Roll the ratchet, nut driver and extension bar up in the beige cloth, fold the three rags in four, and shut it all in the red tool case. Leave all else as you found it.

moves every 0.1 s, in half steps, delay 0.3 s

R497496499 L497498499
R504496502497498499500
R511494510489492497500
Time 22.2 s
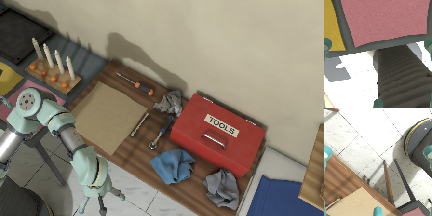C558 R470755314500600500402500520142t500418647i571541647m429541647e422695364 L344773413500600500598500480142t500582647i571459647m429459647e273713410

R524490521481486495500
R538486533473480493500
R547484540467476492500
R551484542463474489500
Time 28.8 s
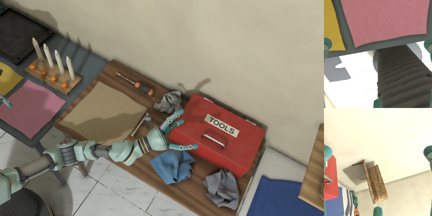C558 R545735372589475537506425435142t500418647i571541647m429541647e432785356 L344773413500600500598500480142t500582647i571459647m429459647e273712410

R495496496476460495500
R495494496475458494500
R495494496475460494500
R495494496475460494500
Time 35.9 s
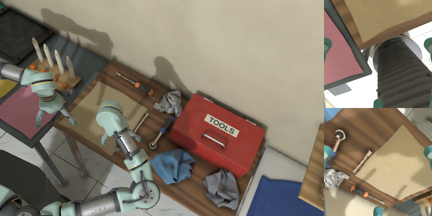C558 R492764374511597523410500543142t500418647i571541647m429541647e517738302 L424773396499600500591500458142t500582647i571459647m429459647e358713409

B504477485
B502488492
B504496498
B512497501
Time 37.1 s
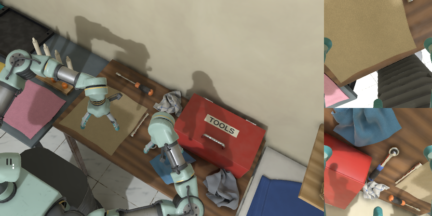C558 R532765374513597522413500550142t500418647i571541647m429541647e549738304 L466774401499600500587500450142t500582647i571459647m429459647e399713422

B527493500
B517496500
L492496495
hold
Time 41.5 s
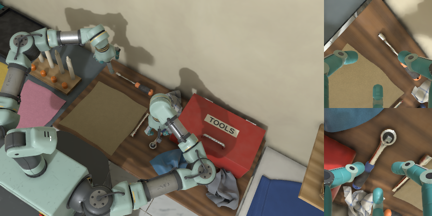C558 R524786392505599509414500550048t500468646i527516646m472516646e558747331 L465770473514596523564474572069t500543646i537479646m463479646e388720443

R497518499 L496504521501482495500
R497512499e496522505 L496500514501488495500
L499498505501494497500
L498498501
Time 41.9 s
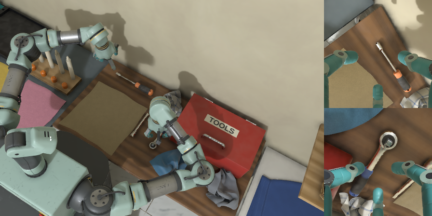C558 R524791392505600508414500550048t500468646i528516646m472516646e558751331 L464771478515595526552470580069t500543646i537479646m463479646e387722443

hold
hold
hold
hold
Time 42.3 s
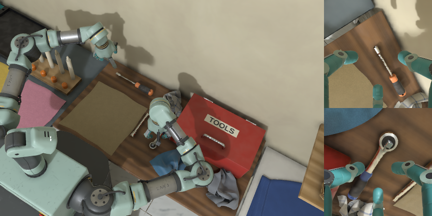C558 R524792392505600508414500550048t500468646i527516646m472516646e558753331 L464772480516595527548469582069t500543646i537479646m463479646e387722443

hold
L496496498
R501498497 L495494496
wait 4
R497500499
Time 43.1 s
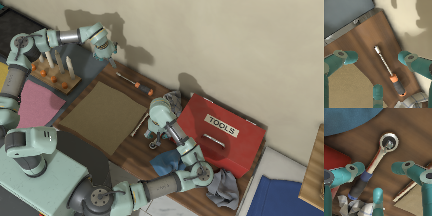C558 R524793392505600508414500550048t500468646i528516646m472516646e558753331 L464771479516595527548469582069t500543646i537479646m463479646e387722443

R497506499
R498516501
R498526501
R499534503
R499540503
R501538502
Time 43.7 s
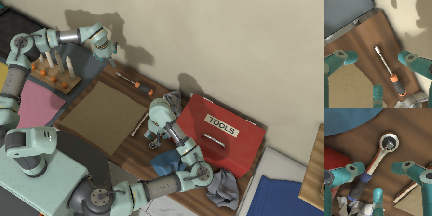C558 R524794393505600508414500550048t500468646i528516646m472516646e557755331 L464771480516595527548469582069t500543646i537479646m463479646e387722443

R501534502
R501526502
R498516501
R497508499
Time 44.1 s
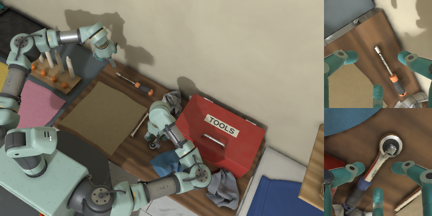C558 R524801393505600508413500550048t500468646i528516646m472516646e557760330 L464771480516595527548469582069t500543646i537479646m463479646e387722443

R497500499500500500500
hold
hold
Rt500504500i497498500m503498500
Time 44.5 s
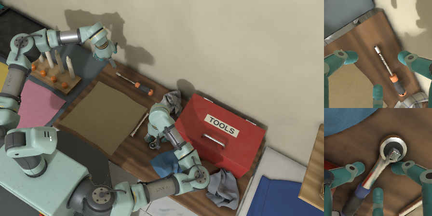C558 R524805394505600508414500550048t500468646i528516646m472516646e556762330 L464771480516595527548469582069t500543646i537479646m463479646e387722443

Rt500505500i496498500m504498500
Ri496498500m504498500
Rt500505500i496498500m504498500
Rt500505500i496498500m504498500
Ri496498500m504498500
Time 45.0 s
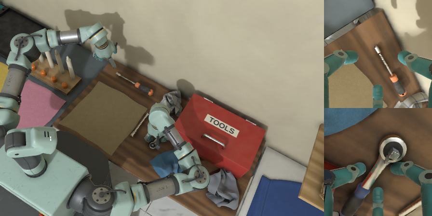C558 R524805394505600508414500550041t500472646i525514646m475514646e556762330 L464771480516595527548469582069t500543646i537479646m463479646e387722443

R499498498t500505500i496498500m504498500
Rt500504500i496498500m504498500
Rt500502500i496498500m504498500
Rt500499500i496497500m504497500
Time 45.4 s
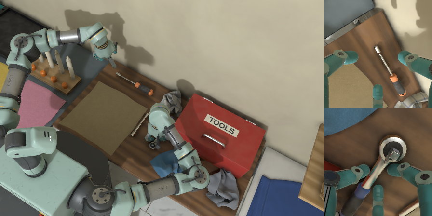C558 R524805394505600508414500550031t500477646i520512646m479512646e556762330 L464771480516595527548469582069t500543646i537479646m463479646e387722443

Ri496497500m504497500
Ri496497500m504497500
Ri496498500m504498500
Ri496498500m504497500
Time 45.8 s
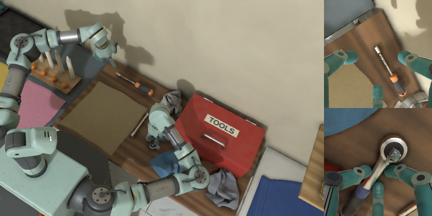C558 R524805393505600508414500550023t500479647i516509647m484509646e556762330 L464771479516595527548469582069t500543646i537479646m463479646e387722443

Ri496497500m505497500
Ri495497500m505497500
Ri500500499m505496500
Ri501500499m506496499
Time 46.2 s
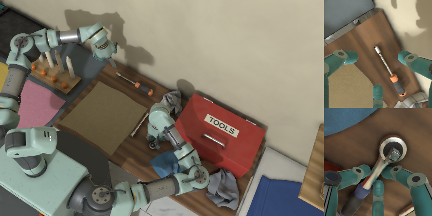C558 R524805394505600508414500550018t500478647i512507647m488507647e556762330 L464771480516595527548469582069t500543646i537479646m463479646e387722443

Ri499499499
Rt500508497i489493495m510493493
Rt500516493i481488488m517488486
Rt500521490i477486484m522485482
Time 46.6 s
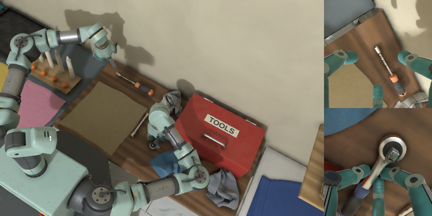C558 R524805394505600508414500550014t500477647i511507646m492506648e556762330 L464771480516595527548469582069t500543646i537479646m463479646e387722443

Ri479487484m520486483
Ri479487484m521486483
hold
hold
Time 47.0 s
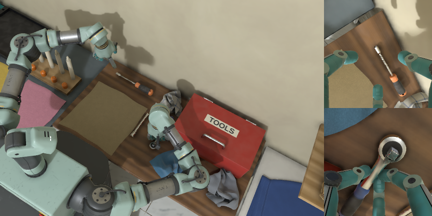C558 R524805394505600508414500550007t500479646i506505645m495505646e556762330 L464771480516595527548469582069t500543646i537479646m463479646e387722443

R499492498
R497488499
R497478499
R496470500
R494460501e500480512
R494456501
R488456503500498500500
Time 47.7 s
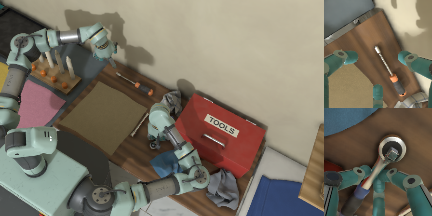C558 R524803394505600508414500550007t500479646i506504645m495505646e557760331 L464771480516595527548469582069t500543646i537479646m463479646e387722443

R484460505500494500500
R473466509500486500500
R464474514500478500500
R453480519500470500500
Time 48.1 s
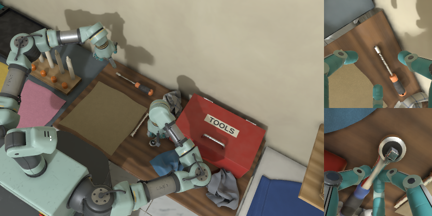C558 R523797394504600508413500550007t500479646i506504645m495505646e557756333 L464771480516595527548469582069t500543646i537479646m463479646e387722443

R447486520500466500500
R443488522500464500500
R442488523500464500500e474510550
R442488523500462500500e471514552
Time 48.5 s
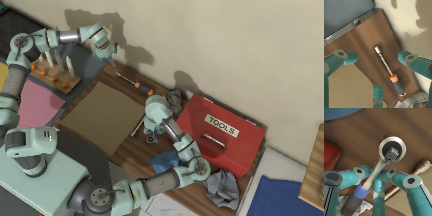C558 R517793397503600508407500538007t500479646i506504645m495505646e554753339 L464771480516595527548469582069t500543646i537479646m463479646e387722443

R442490523500462500500
R443490522500462500500
R443490522500464500500
R446492523502464499500
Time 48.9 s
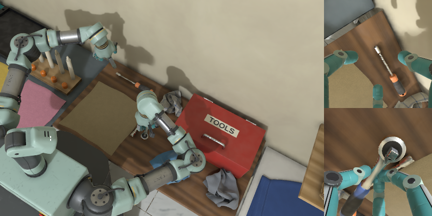C558 R507792401501600509401500516007t500479646i506504645m495505646e550755347 L464772480516595527548469582069t500543646i537479646m463479646e387722443

R450494522502464499500
R456498519500462500500
R460498519500462500500e473508532
R462500518500462500500e473508530
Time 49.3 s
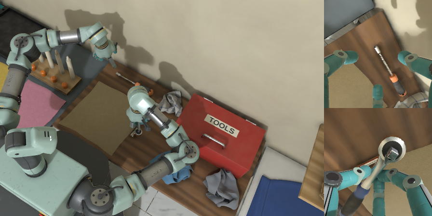C558 R498791405500600509400500494007t500479646i506504645m495505646e545755355 L464771480516595527548469582069t500543646i537479646m463479646e387722443

R465500519502464499500
R464500517500464500500
R464500517500464500500
R464500517500462500500e472506528
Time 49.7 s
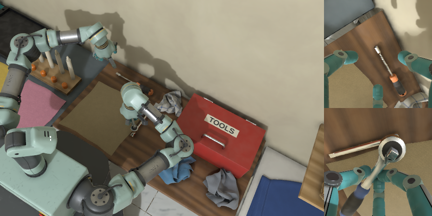C558 R491791409498600508404500472007t500479646i506504645m495505646e540756360 L464771480516595527548469582069t500543646i537479646m463479646e387722443

R464502517502462499500e473510525
R465502519502462499500e471508526
R464500517500464500500e467516527
R464500517500464500500e469512526
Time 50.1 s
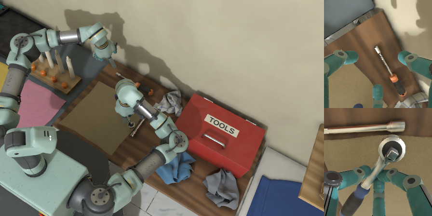C558 R485792412496600507413500451007t500479646i506504645m495505646e535758365 L464772480516595527548469582069t500543646i537479646m463479646e387722443

R464500517500464500500e470506525
R465502519503462501500e469504526
R465500519503462501500e468510524
R467500515500466500500
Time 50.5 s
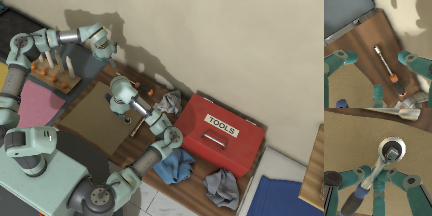C558 R478793416495600506426500433007t500479646i506504645m495505646e530759369 L464771480516595527548469582069t500543646i537479646m463479646e387722443

R470500513500470500500
R480498509500478500500e480500514
R485498506501484502500e489496509
hold
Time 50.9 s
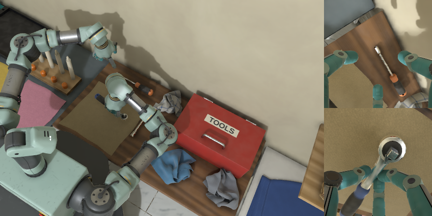C558 R472794419493600505442500419007t500479646i506504645m495505646e525760373 L464772480516595527548469582069t500543646i537479646m463479646e387722443

hold
R501496497502500499500
hold
hold
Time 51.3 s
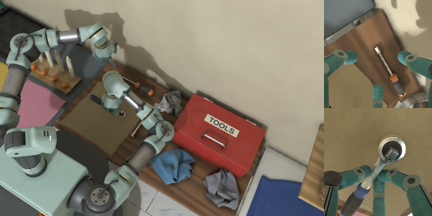C558 R470794421492600504450500414007t500479646i506504645m495505646e524759374 L464772480516595527548469582069t500543646i537479646m463479646e387722443

hold
hold
hold
R501496495
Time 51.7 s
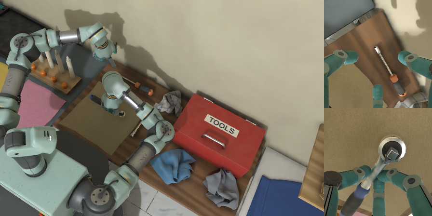C558 R470794421493600505450501414007t500479646i506504645m495505646e524759374 L464771480516595527548469582069t500543646i537479646m463479646e387722443

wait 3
R501500497
R501504497
R501512497
R499518498500500500500
